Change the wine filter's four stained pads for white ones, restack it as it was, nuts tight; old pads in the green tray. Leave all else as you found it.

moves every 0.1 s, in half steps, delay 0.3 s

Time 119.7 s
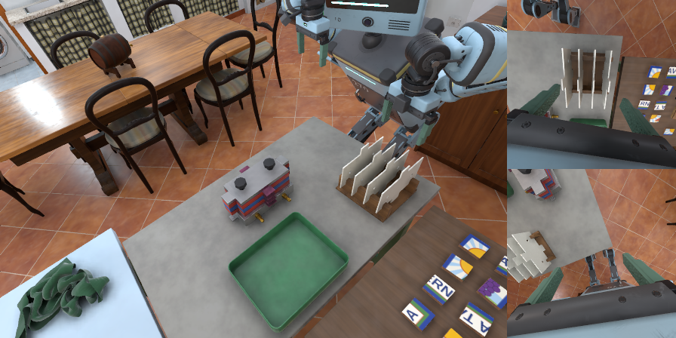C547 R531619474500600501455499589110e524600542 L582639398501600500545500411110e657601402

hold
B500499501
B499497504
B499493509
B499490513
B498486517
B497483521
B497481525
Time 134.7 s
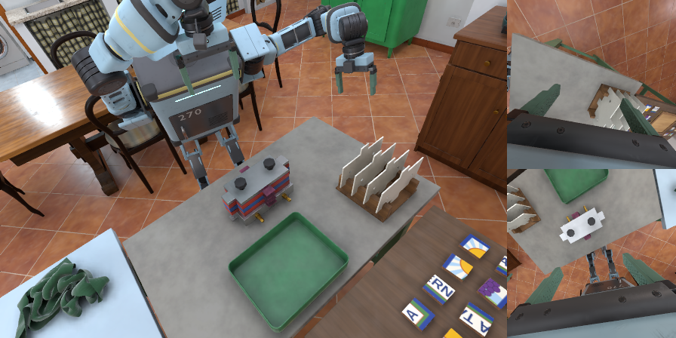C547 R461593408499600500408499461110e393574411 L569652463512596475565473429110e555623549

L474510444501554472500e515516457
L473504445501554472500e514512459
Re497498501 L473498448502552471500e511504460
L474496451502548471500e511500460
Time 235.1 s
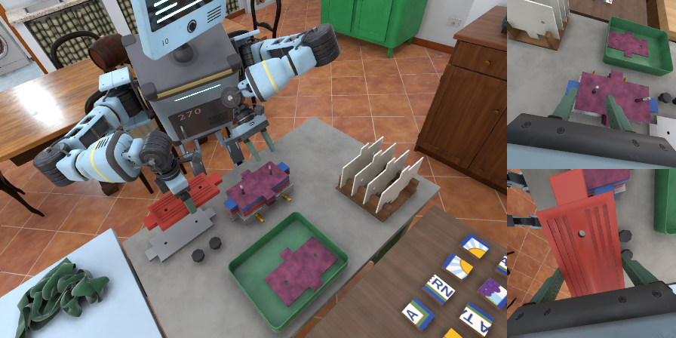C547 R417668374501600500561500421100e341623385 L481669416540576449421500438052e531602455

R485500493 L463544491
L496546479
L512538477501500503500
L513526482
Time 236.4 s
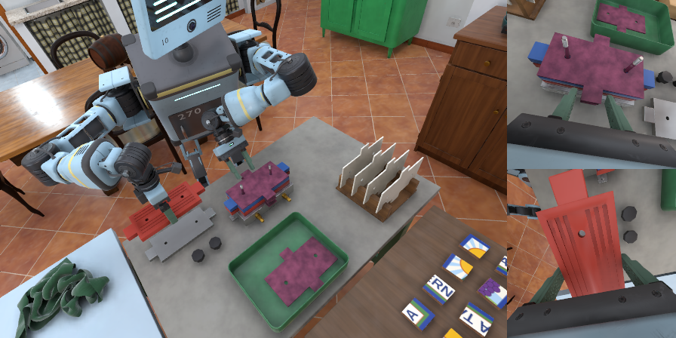C547 R408671370500600500561500421100e333626387 L467684413540577450422500438052e516612442

R500572500e496526502 Le494494501
R500570500e499528502
R500568500e502528501 L500498500500500500490
R499562502e502526501 L502488501
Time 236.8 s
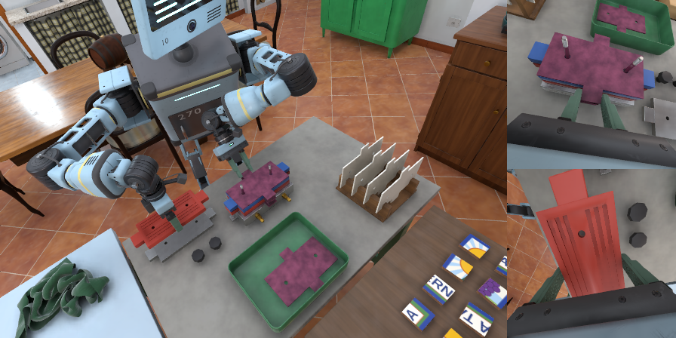C547 R408685370500600500561500421100e333632388 L467684412540577450422500438035e516612442

R500544500 L500472500
R500526500 L500452500
R500516500 L500438500
R500506500 L501430498
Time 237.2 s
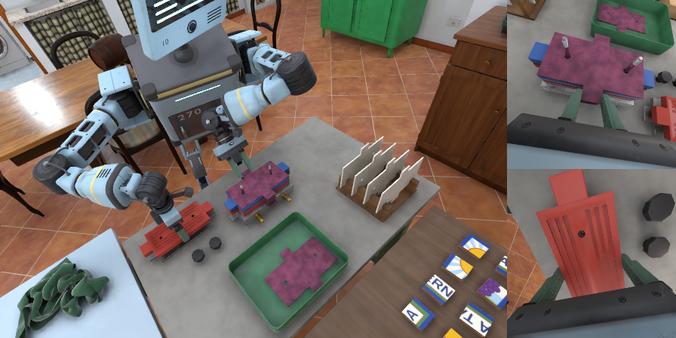C547 R408699370501600500561500421100e333637388 L467682412540577450422500438035e516610443

R500504500500500500510 L504434490
L514450466499500497500
L523470439
L533494417
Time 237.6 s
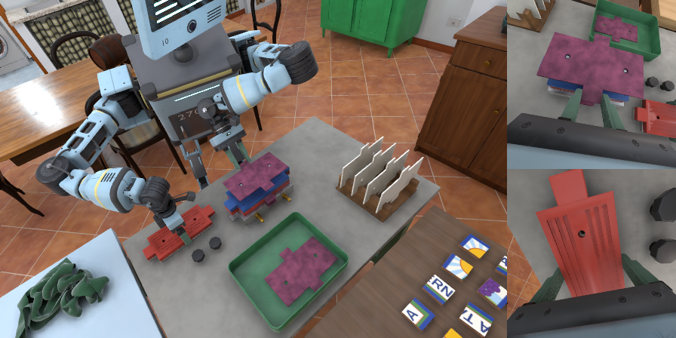C547 R408702370500600500561500421100e333638388 L467668412539577450422500438035e519601447

L539510399e513516501
L544516391e507518497
R500500500 L545516389
L545518389
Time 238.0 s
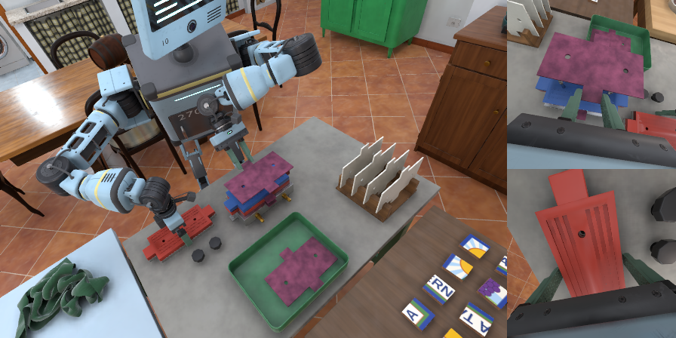C547 R408703370501600500561500421110e333639388 L473664398540577451422501438035e522602448

L543518388
L543518388
L542518390e469532474
L538516401497498498500e461528476
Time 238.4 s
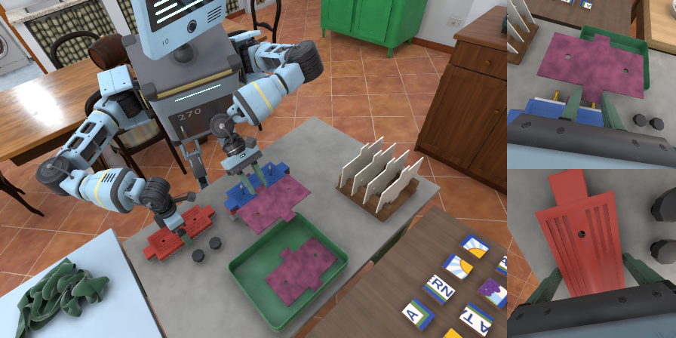C547 R408703370501600500561500421110e333639388 L484667374540577451422501438035e521608445

L531512416e463530477
L522508441e469524481
L513506463e480514490
L504500482
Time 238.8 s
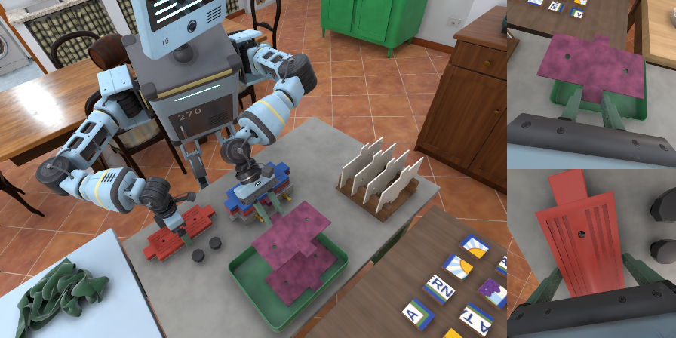C547 R408703370501600500561500421110e333639388 L493671352541577451423501437035e513615440

L500506496
hold
hold
L500512500502500501500
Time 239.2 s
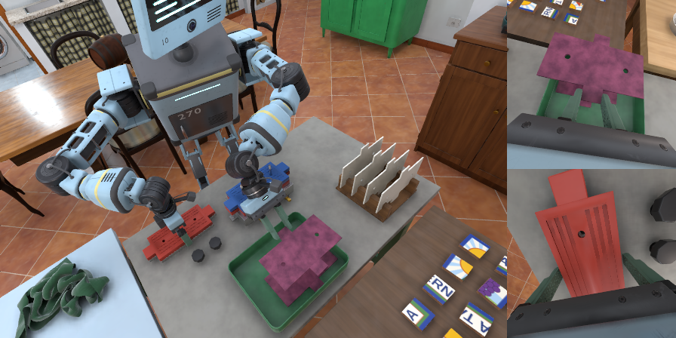C547 R408703370501600500561500421110e333638388 L496672345541577450422500437035e510617438

L500528500
L500552500502500504500
L499568502506500506500
L500576500506500506500
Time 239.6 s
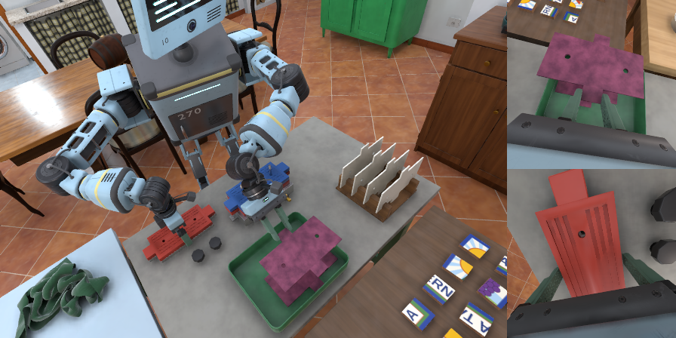C547 R408703370501600500561500421110e333638388 L496675345540577451423501437035e510619438

L498576499506500506500
L499568502504500505500e488534493
L500552500502500504500
L500532500
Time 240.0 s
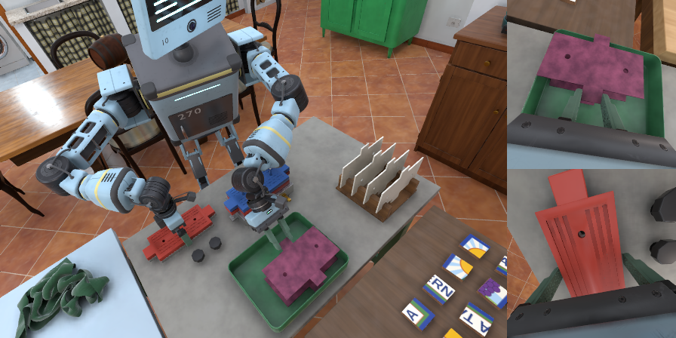C547 R408703370501600500561500421110e333638388 L496691345537581455423500437035e509629437

L500518500502500501500
L499508502
L499502502500500500517
L500502500
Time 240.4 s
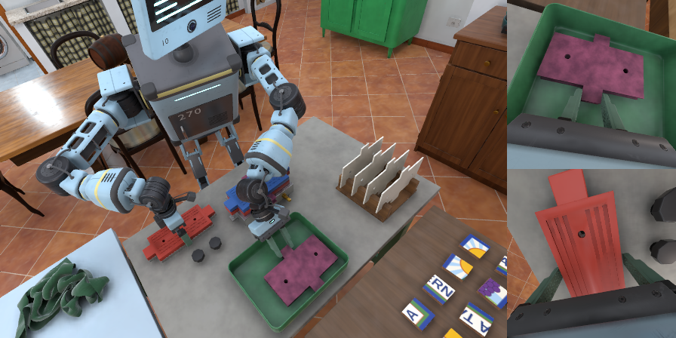C547 R408703370501600500561500421110e333638388 L496699345535583456423499437035e507633436

hold
hold
L500496500
L499486502
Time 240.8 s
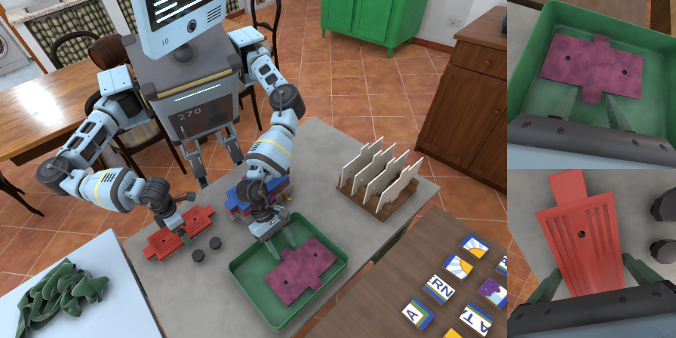C547 R408703370501600500561500421110e333638388 L496700345535582456423499437052e507633436

R500498500 L497472505
R500486500 L494450510
R502470501 L496432518
R510450506 L507430537
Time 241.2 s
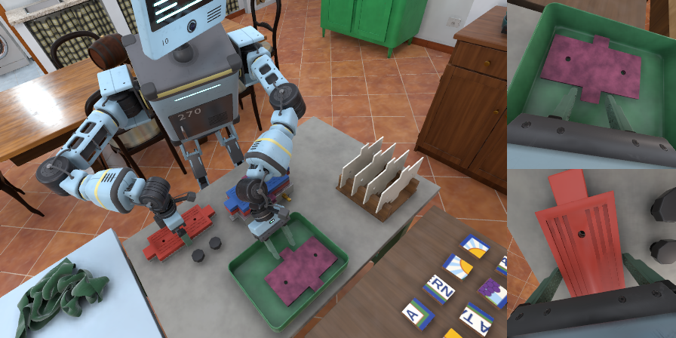C547 R408703370501600500561500421110e333638388 L496697346535583456423499437052e508631437

R523436512 L520440559498500499500e563442534
R555440522 L538456580
R582452534 L549466596499500497500
R600458543e593478475 L555472605498500496500
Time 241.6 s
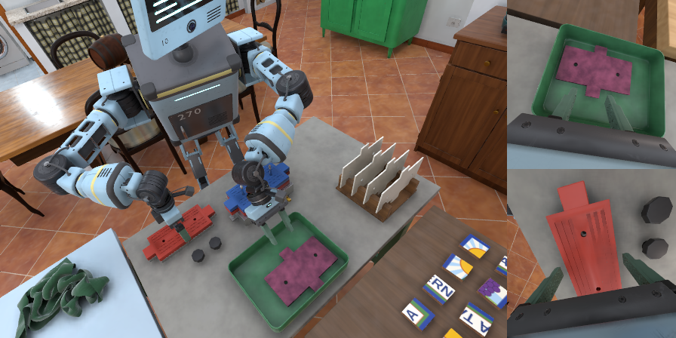C547 R411693371501600500561499421110e334635387 L496682353536582455422499437052e517620441

R604460545e597476480 L555472605
R605466546e604480487 L553472605498500499500
R608472546 L554472606498500496500
R610478547 L555472605498502496500
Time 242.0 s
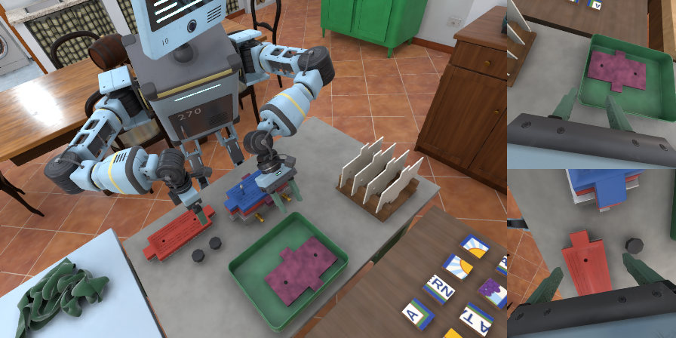C547 R431683380500600500561500421110e353630382 L507675375537580453422499437052e536612456

R612484548 L555474602498500496500
R612488548500500500500e611488519 L548474593
R606496545e608490527 L541478582499500497500e538494587
R588506536e586500528 L530486558
